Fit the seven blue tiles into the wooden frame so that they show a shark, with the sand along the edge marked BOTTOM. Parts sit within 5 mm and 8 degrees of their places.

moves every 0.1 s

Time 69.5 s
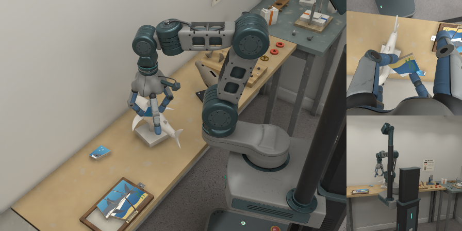C542 R481711485501600501403501477044t500468657i599500656m500531657r401500656e552635476

R479523446499512501500
R479524446499511500500
R479524446500511500500
R479525446500512501500
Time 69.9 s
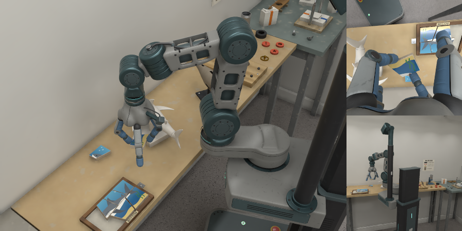C542 R472721462501600501400501493044t500468657i599500656m500531657r401500656e540634468

R480525447500512501500
R480525447501512500500
R479526447502511498500
R479527447503511497500
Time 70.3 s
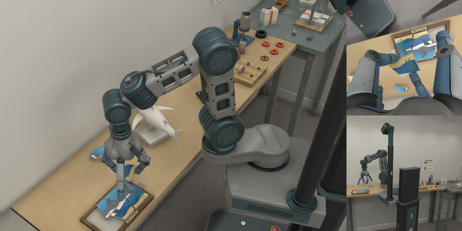C542 R464731439503600503401502511044t500468657i599500656m500531657r401500656e524635456

R480529449503511497500
R481531451503511498500
R483531457502510499500
R486529467500507500500
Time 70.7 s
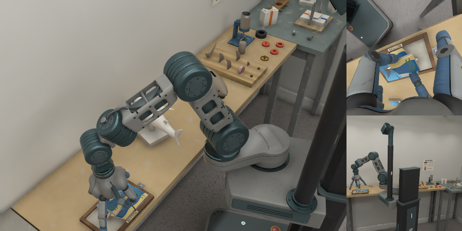C542 R456744418508599507404506527044t500468657i599500656m500531657r401500656e508642439

R491524479499505501500
R494517488499503501500
R497510494
hold
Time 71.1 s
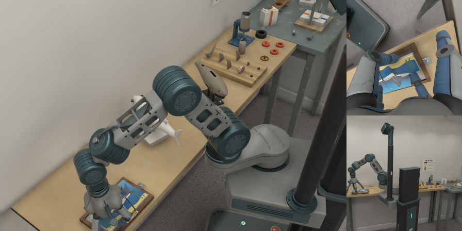C542 R454751412508599506405505532044t500468657i599500656m500531657r401500656e503647434

R500501501
hold
hold
R500501501
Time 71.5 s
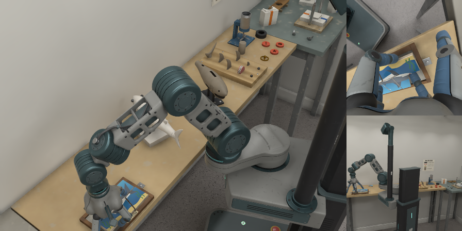C542 R453752412507600506405505532044t500468657i599500656m500531657r401500656e503647434

R500503501499499500500
R500506500
R500508500
R500508500
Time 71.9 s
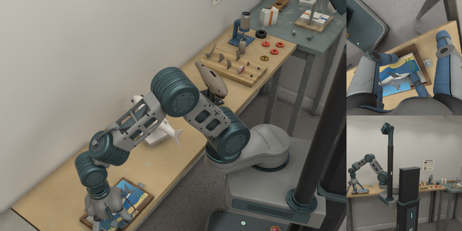C542 R453754412508600505405506531044t500468657i599500656m500531657r401500656e502648434

R500507501
R500505501
hold
R501501500
